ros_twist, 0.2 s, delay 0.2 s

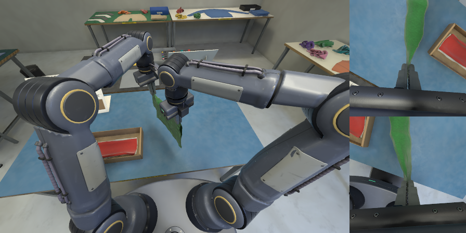R 342 -61 335, 4 -7 -100, 47 -88 7, 2. L 525 35 335, 3 -6 -100, -47 88 -7, 2. Base. Camera 48 -10 736, 62 -8 -78, -13 -99 0

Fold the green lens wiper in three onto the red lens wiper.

right_twist: {linear: {x: 0.005, y: 0.052, z: 0.007}, angular: {x: -0.03, y: -0.04, z: 0.39}}
right_gripper: {position: 0.000}
left_twist: {linear: {x: -0.042, y: 0.116, z: 0.005}, angular: {x: -0.03, y: 0.01, z: 0.38}}
left_gripper: {position: 0.005}
cmd_vel: {linear: {x: 0.000, y: 0.000}, angular: {z: 0.00}}
